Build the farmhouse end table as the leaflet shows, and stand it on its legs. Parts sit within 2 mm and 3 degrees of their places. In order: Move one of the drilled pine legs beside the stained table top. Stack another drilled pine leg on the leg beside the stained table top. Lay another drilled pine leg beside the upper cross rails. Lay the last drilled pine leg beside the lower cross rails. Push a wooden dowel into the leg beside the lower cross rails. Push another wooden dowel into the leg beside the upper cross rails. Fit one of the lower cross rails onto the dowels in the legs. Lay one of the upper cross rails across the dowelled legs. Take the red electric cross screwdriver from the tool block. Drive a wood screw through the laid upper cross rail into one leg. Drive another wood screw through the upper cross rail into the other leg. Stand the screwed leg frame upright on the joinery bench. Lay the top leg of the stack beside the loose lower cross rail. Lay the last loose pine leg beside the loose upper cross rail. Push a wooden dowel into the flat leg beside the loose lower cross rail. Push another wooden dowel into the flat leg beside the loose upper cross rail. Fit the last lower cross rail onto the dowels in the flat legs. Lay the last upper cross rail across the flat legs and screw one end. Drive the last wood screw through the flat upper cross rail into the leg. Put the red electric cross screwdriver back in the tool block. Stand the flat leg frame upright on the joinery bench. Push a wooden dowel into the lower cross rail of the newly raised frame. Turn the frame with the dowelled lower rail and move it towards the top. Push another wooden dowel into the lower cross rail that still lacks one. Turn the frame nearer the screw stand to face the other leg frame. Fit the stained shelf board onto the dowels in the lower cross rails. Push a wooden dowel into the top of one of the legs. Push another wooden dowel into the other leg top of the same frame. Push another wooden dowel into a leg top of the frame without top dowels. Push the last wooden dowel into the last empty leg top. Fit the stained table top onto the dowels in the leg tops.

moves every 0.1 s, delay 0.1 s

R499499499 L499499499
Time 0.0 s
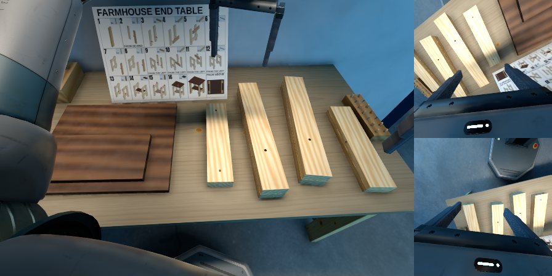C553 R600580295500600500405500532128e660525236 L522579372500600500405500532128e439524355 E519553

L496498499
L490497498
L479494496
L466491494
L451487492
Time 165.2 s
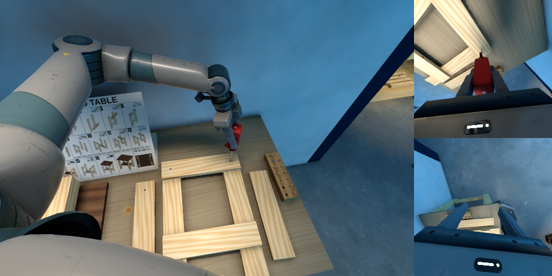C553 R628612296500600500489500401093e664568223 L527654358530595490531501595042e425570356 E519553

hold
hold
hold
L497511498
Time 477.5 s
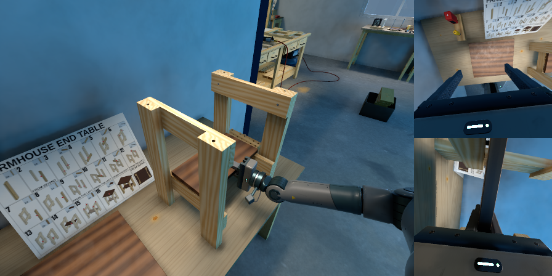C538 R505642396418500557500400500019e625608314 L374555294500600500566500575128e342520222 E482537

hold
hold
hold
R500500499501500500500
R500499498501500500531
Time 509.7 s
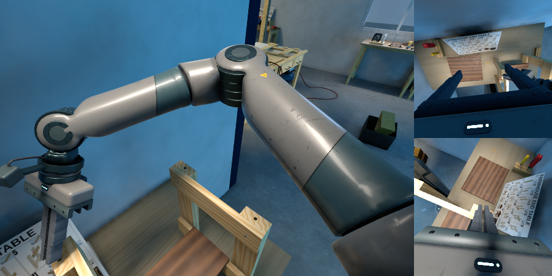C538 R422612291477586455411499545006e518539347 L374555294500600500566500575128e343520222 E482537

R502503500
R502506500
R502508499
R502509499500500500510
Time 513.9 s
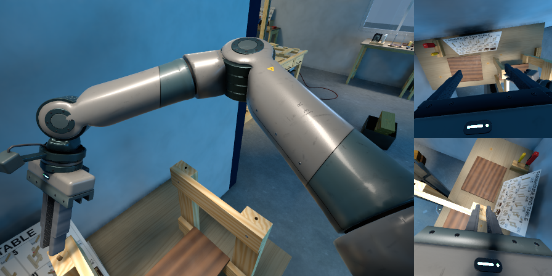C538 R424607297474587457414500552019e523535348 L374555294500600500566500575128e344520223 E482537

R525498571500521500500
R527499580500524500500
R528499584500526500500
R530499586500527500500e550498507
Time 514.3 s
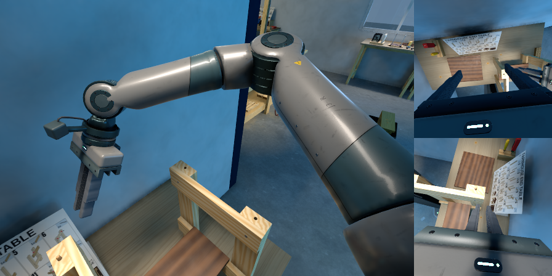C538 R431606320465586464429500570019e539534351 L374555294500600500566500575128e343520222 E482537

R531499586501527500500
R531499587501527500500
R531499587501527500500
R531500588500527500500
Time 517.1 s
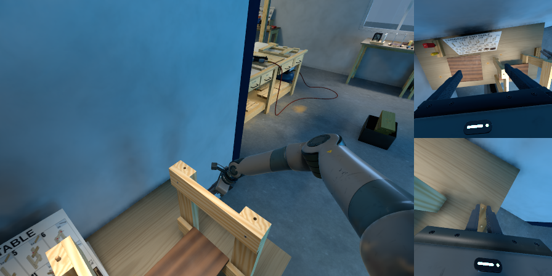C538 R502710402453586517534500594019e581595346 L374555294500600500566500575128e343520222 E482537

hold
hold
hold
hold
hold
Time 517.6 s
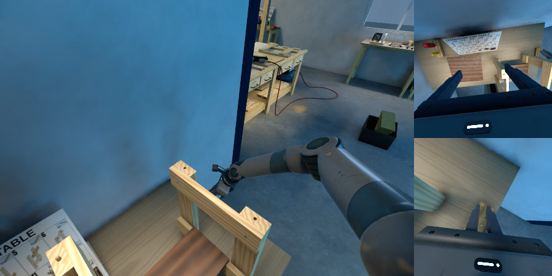C538 R502711402453586518535500594019e581595346 L374555294500600500566500575128e343520222 E482537

hold
R500498499
R499498499
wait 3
R499501499
R496505500
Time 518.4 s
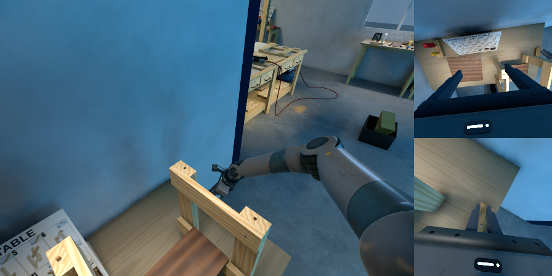C538 R502711402453586518535500594019e580595346 L374555294500600500566500575128e343520222 E482537

R491512502
R487517504
R487520504
R489521503
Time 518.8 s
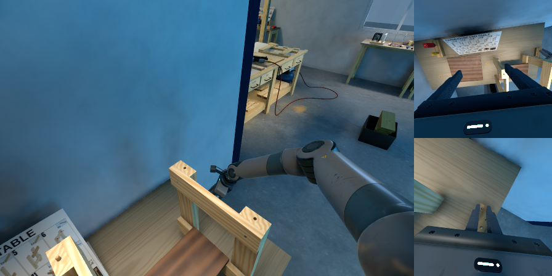C538 R499714403453586517535500594019e576601345 L374555294500600500566500575128e343520222 E482537

R494518502
R498514500
R500508499
hold
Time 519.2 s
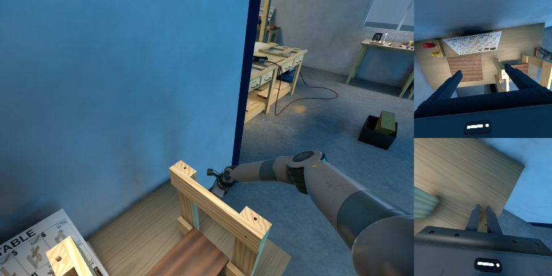C538 R497720403453587517535500594019e572607343 L374555294500600500566500575128e343520222 E482537

hold
R501500499500500500481
hold
hold
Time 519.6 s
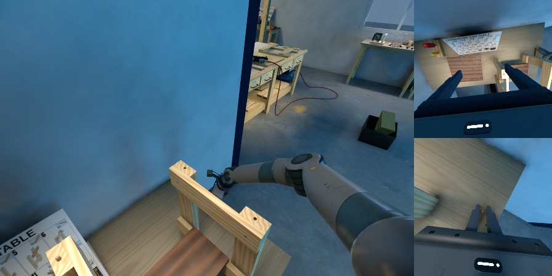C538 R497721404453586517535500594006e571607343 L374555294500600500566500575128e343520222 E482537

hold
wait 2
R501493499
R501487499
R501480499
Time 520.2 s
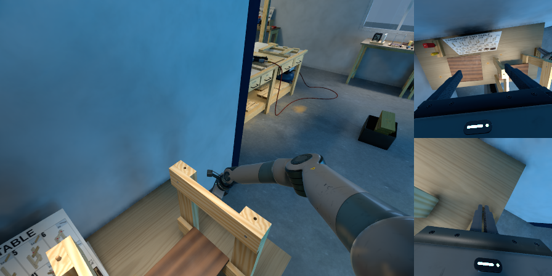C538 R497721403453586517535500594006e572606343 L374555294500600500566500575128e343520222 E482537

R501476499
R500472497500499500500
R501468495
R501463492500497500500e512466511
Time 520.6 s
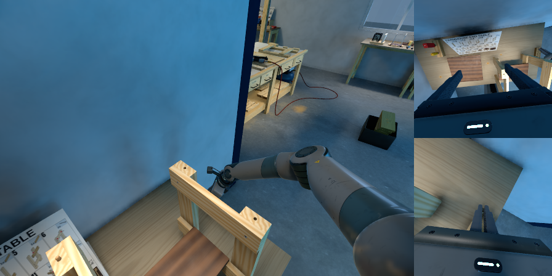C538 R497714403453586517535500594006e576599346 L374555294500600500566500575128e343520222 E482537

R502457488500495500500
R503447482500493500500
R504436477499491500500
R504426472499490500500
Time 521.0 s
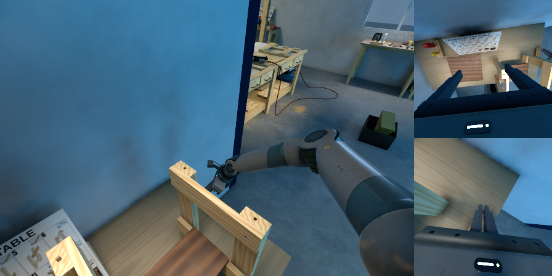C538 R497700400452586516530499595006e582584349 L374555294500600500566500575128e343520222 E482537

R504419470499489500500e532441502
R504416468499488500500e532440498
R504415468499488500500
R504415467499488500500
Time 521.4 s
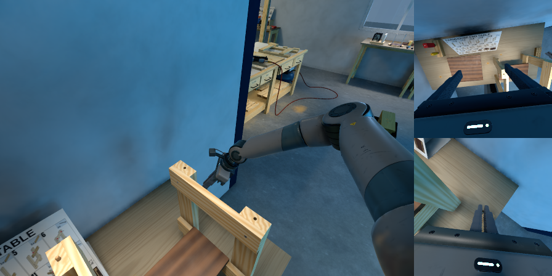C538 R498676392451586510519499598006e592565349 L374555294500600500566500575128e343520222 E482537

R505415468499488500500
R505415468499488500500e528457487
R505414468500488500500
R504414468500487500500
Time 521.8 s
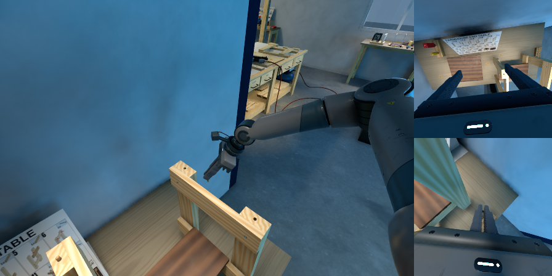C538 R500651383450587504507500600006e602550345 L374555294500600500566500575128e343521222 E482537

R504414468499487500500
R504414468499487500500e520467484
R504415466499487500500e517466484
R502419460499484500500e511466486
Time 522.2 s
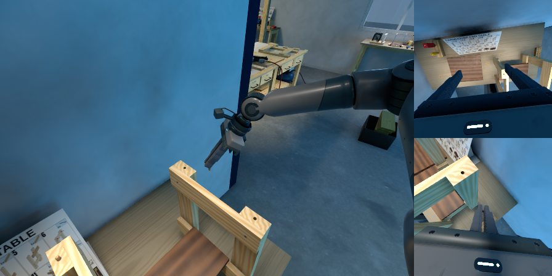C538 R501624373450587498494499600006e610539340 L374555294500600500566500575128e343520222 E482537

R498424452500480500500e506471489
R491437439499474500500e498477495
R484452428499469500500
R478471419499464500500
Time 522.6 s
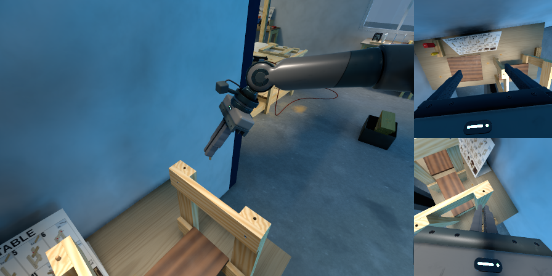C538 R500602359452587487474499596006e611531337 L374555294500600500566500575128e343520222 E482537

R474487415499462500500
R472499412499460500500e458496521
R472505412499460500500
R472507412499460500500
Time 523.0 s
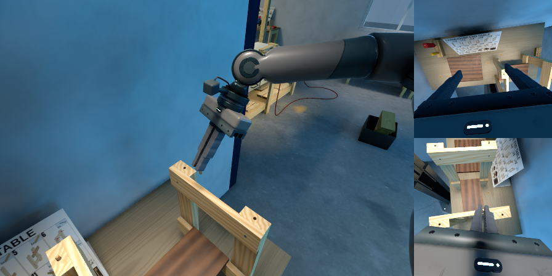C538 R492598333461587470438500579006e600528342 L374555294500600500566500575128e343520222 E482537

R473508412499461500500
R473508413499461500500
R474509413499461501500e418502520
R474508415499461501500e409501515
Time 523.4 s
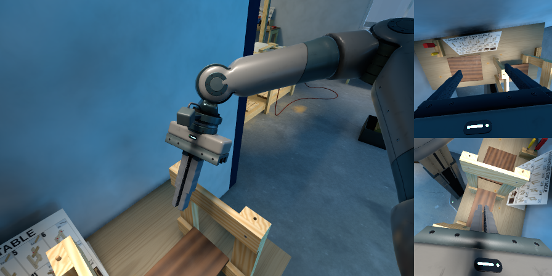C538 R483601307477587456411501547006e578528349 L374555294500600500566500575128e343520222 E482537

R475509415499461501500
R475508416499461500500
R476509418499462500500
R478508425499465501500
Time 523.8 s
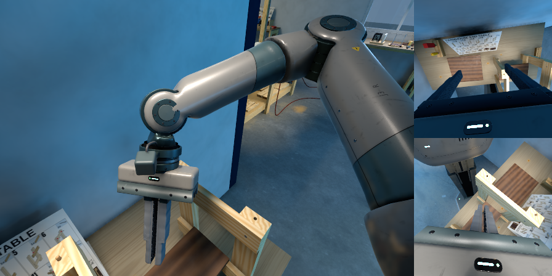C538 R475603281498587450400501506006e547528351 L374555294500600500566500575128e343520222 E482537

R481507435500470501500
R486505451500477501500
R491503466500484501500
R496501480
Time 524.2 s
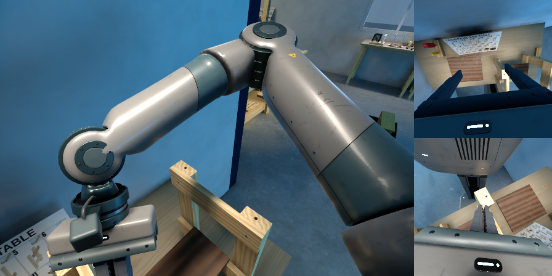C538 R469606262513587452403500474006e523530347 L374555294500600500566500575128e344520223 E482537

hold
hold
hold
hold
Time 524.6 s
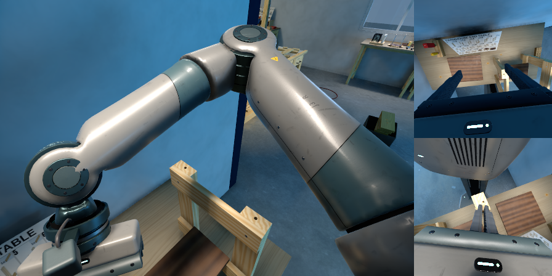C538 R468606258515587452405500469006e520531346 L374555294500600500566500575128e343520223 E482537

hold
hold
hold
R503500500
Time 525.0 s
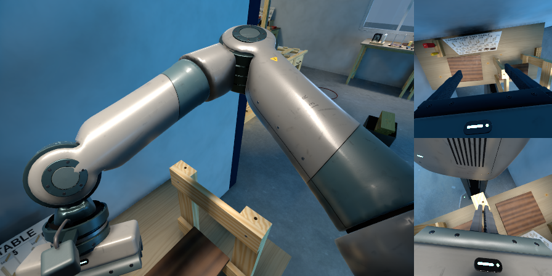C538 R468606258515587452405500469006e520531346 L374555294500600500566500575128e343520223 E482537

hold
hold
hold
hold
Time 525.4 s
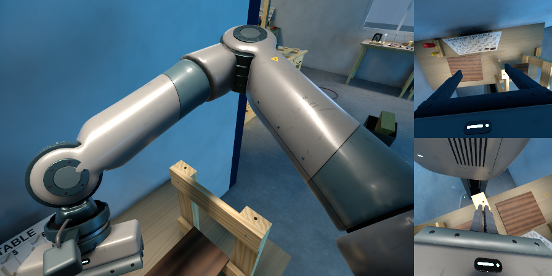C538 R468606258515587452405500469006e520531346 L374555294500600500566500575128e343520222 E482537

R503501493
R505503486e492498496
R509506476e487497494
R510508471e483498492
R510510474e484502493
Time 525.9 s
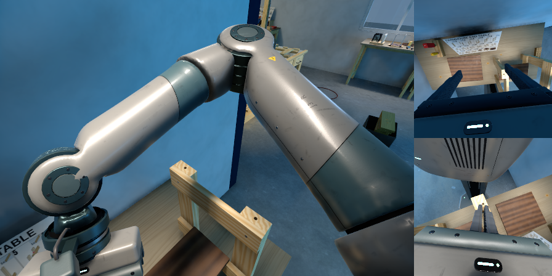C538 R469607254515587452405500469006e517530344 L374555294500600500566500575128e343520222 E482537

R507512482e489503496
R504511490
R503510496
R502507498
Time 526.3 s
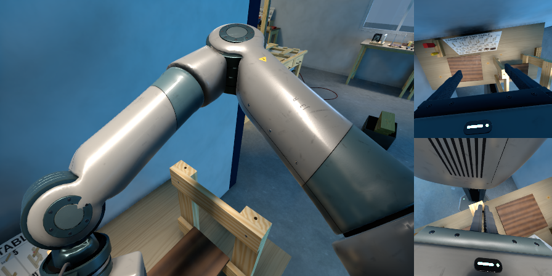C538 R471611249515587452405500469006e514530343 L374555294500600500566500575128e343520223 E482537

hold
R502501499500499500500
hold
R502500499
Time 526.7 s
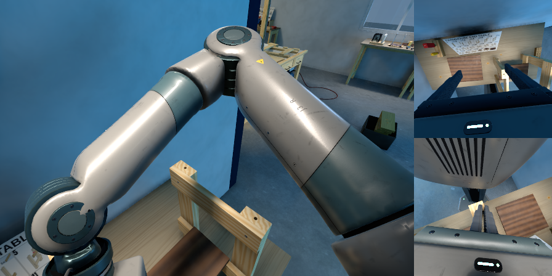C538 R471612248516586452405500469006e513531343 L374555294500600500566500575128e343520223 E482537

R502500499500500500500
R502501499
R502503499
R502506499
R502508499
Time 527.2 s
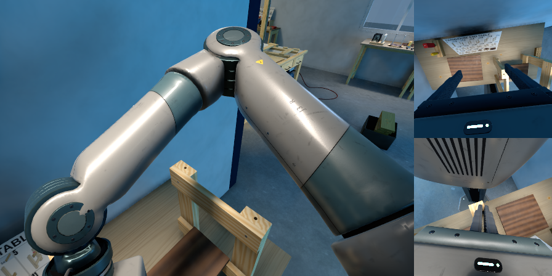C538 R471613248516586452405500469006e513531343 L374555294500600500566500575128e343520223 E482537

R502509499500500500510
R502507499500500500509
hold
R501496499
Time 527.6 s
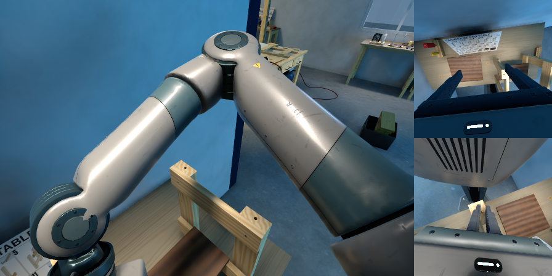C538 R471615248516586452405500469015e513533343 L374555294500600500566500575128e343520223 E482537

R502490499
R502485499
R502484499
R502488499
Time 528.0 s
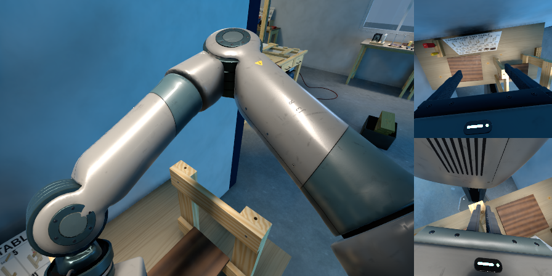C538 R471612248516586452405500469015e513531343 L374555294500600500566500575128e343520223 E482537

R501493499
hold
R501499499500500500485
hold
hold
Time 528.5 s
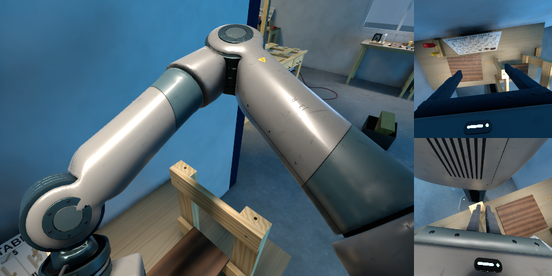C538 R471610248516586452405500469015e514530343 L374555294500600500566500575128e343520223 E482537

R502499499
hold
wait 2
R501502499
R501504499
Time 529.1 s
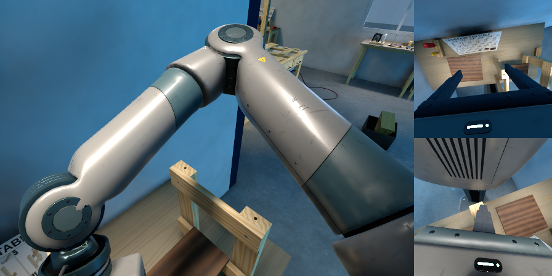C538 R471610248516586452405500469000e514530343 L374555294500600500566500575128e343520223 E482537

R501507499
R502508499
R502510499
R502514499
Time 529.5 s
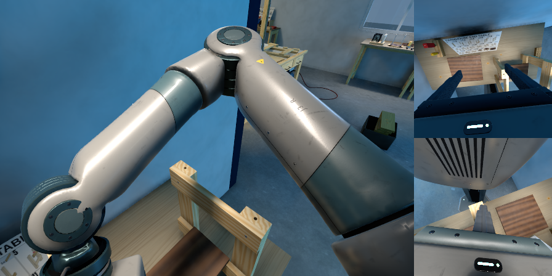C538 R471611248516586452405500469000e513531343 L374555294500600500566500575128e343520223 E482537

R502515499
R502515500501500500500
R502515500
R502514500
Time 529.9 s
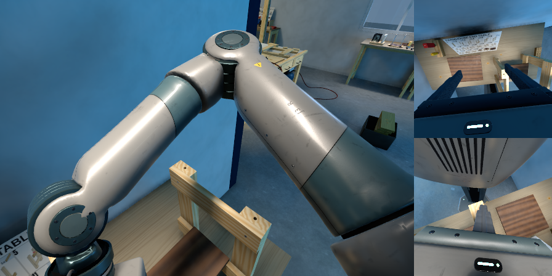C538 R471614248516586452405500469000e513533343 L374555294500600500566500575128e343520223 E482537

R502515500
hold
hold
hold
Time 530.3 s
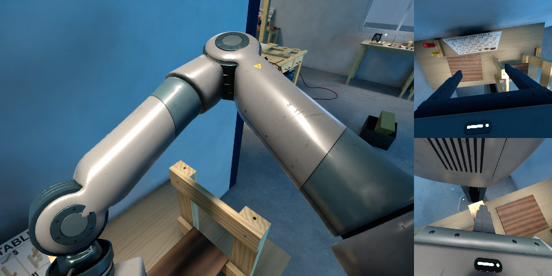C538 R470614249516586451405500469000e513533344 L374555295500600500566500575128e343520223 E482537

R502509500
R502502499
R502490499
R502479500502501500519
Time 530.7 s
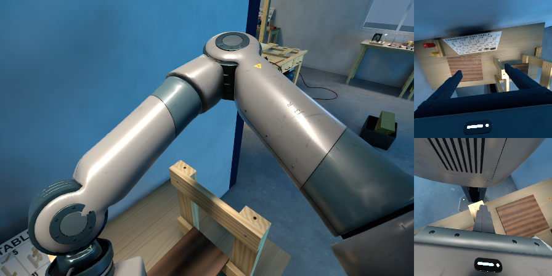C538 R471613249516586452405500469000e513533343 L374555295500600500566500575128e343520223 E482537

R503474504501503501500
R506477509500505501500
R508486515500507501500
R510493522500510500500
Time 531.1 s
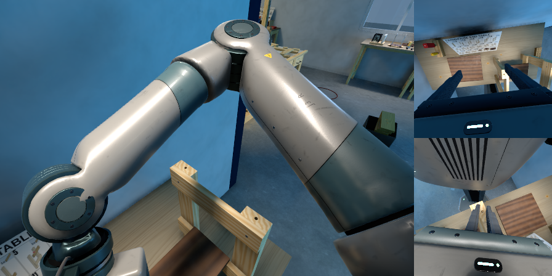C538 R472607251513587452404500473019e519528344 L374555294500600500566500575128e344520223 E482537

R512497534500515500500
R515499546500521500500
R519500559500527500500e586498518
R524500569500532500500e600498514
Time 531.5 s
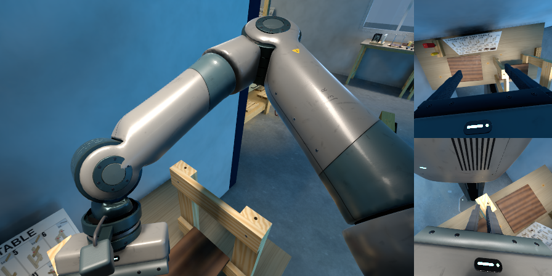C538 R476606263504586450400500492019e537527349 L374555294500600500566500575128e344520223 E482537

R526499576500534500500
R527499579500536500500
R527500580501536500500
R526500582501536500500
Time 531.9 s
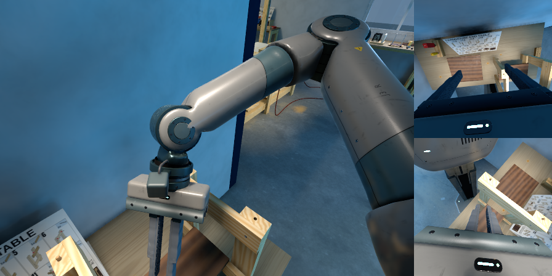C538 R482606287485586452404500530019e569528351 L374555294500600500566500575128e343520222 E482537

R527500582501536499500
R527500583500536499500e577507479
R528499584500536500500e568505476
R528500584501536500500e560506476
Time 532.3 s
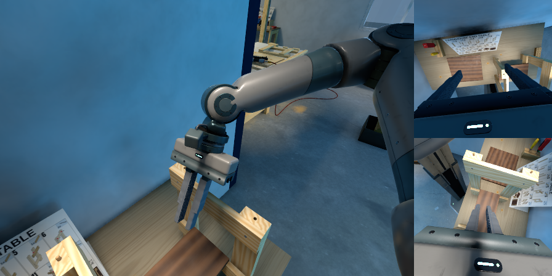C538 R490606313468586461423501564019e595530345 L374555294500600500566500575128e343520222 E482537

R528503584501536500500e551508478
R528509583501536499500e542510481
R527520580501535499500e534513485
R526533576501533500500e524518490
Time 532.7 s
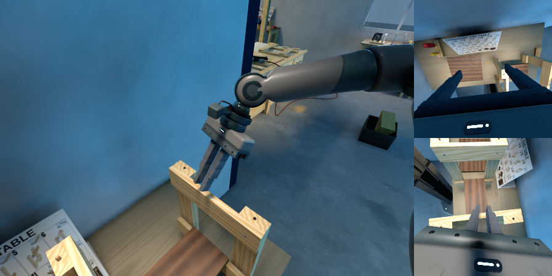C538 R498609339456586475452501588019e610533338 L374555294500600500566500575128e342520222 E482537

R523547567501529500500e515523496
R520559558501524500500e508526501
R517569548501520500500
R514575540501517500500
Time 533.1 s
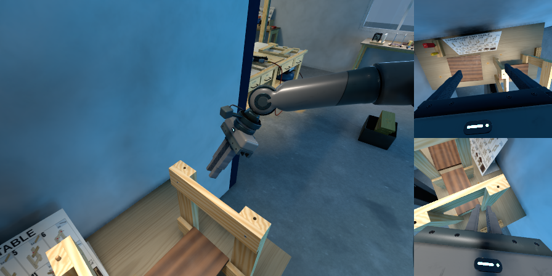C538 R505625359451586489479501598019e614541337 L374555294500600500566500575128e343520222 E482537

R513578536501516500500
R512579533501515499500e487536512
R512580533501515499500e483536513
R511580533501515500500e481536513
